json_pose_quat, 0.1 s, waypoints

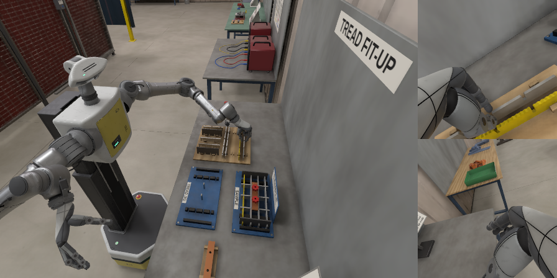R 340 -531 315, 78 3 -62, -19 -94 -29, 104, tips 9 -10 133, 25 112 135, 7 113 135, -11 113 131. L 753 305 35, 3 -7 -100, -100 -3 -3, 2, tips 16 -37 134, 17 -63 136, 7 -47 80, -11 -43 71. Base. Camera 730 -753 959, -14 74 -66, 99 17 -3
{"right": {"position": [0.340, -0.531, 0.315], "rotation": [0.092, -0.887, 0.154, -0.426], "gripper": 0.104, "thumb": [0.009, -0.010, 0.133], "index": [0.025, 0.112, 0.135], "middle": [0.007, 0.113, 0.135], "ring": [-0.011, 0.113, 0.131]}, "left": {"position": [0.753, 0.305, 0.035], "rotation": [0.015, 0.716, -0.697, 0.038], "gripper": 0.002, "thumb": [0.016, -0.037, 0.134], "index": [0.017, -0.063, 0.136], "middle": [0.007, -0.047, 0.080], "ring": [-0.011, -0.043, 0.071]}, "base": [0.000, 0.000, 0.000]}

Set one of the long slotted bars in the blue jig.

{"right": {"position": [0.339, -0.531, 0.314], "rotation": [0.092, -0.886, 0.153, -0.427]}, "left": {"position": [0.754, 0.305, 0.026], "rotation": [0.011, 0.713, -0.700, 0.037], "gripper": 0.000, "thumb": [0.017, -0.045, 0.134], "index": [0.018, -0.055, 0.135]}, "base": [0.000, -0.001, 0.000]}
